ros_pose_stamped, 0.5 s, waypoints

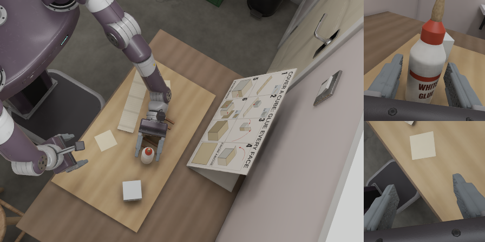R 394 -218 137, 10 46 -88, 87 -47 -15, 80. L 589 -101 63, 32 -93 -17, -95 -33 -1, 62. Base. Camera 661 -338 1136, -3 36 -93, 86 48 16
right_pose: {position: {x: 0.3937, y: -0.2183, z: 0.1367}, orientation: {x: -0.842, y: -0.483, z: -0.162, w: 0.179}}
right_gripper: {position: 0.0802}
left_pose: {position: {x: 0.5887, y: -0.1013, z: 0.0629}, orientation: {x: 0.620, y: -0.446, z: 0.528, w: 0.371}}
left_gripper: {position: 0.0616}
base: {forward: 0.0000, left: 0.0000, turn_left: 0.000}

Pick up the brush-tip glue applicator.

right_pose: {position: {x: 0.3938, y: -0.2181, z: 0.1368}, orientation: {x: -0.842, y: -0.484, z: -0.161, w: 0.178}}
left_pose: {position: {x: 0.5882, y: -0.1009, z: 0.0629}, orientation: {x: 0.624, y: -0.442, z: 0.526, w: 0.372}}
left_gripper: {position: 0.0307}
base: {forward: -0.0001, left: 0.0001, turn_left: 0.000}
